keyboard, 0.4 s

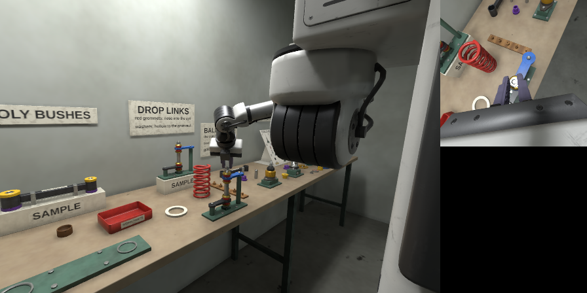R 32 190 772, 8 79 61, 99 1 -14, 16. Base. Camera 1119, 0 15 99, 100 -2 0

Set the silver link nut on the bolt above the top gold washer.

> f6 z26
